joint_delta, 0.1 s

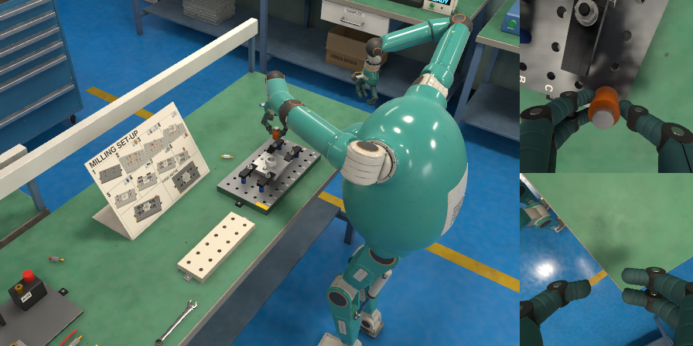R joints 44 111 -45 132 101 -71 72, 284 -392 152, 1 1 -100, 82 -57 1, 30, tips 0 -24 130, 12 23 131, -12 23 130. L joints 97 2 -86 35 -79 81 66, 518 -97 71, -5 -1 -100, 96 27 -5, 23, tips 0 20 145, 12 -20 147, -12 -20 146. Torso joints 488. Base. Camera -365 1309 1311, 42 -62 -66, -82 -57 1

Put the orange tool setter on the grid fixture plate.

R500500500500500500500499t500500500i500500500m500500500 L497497499496499498498485t500487496i500511496m500510497 B500500500
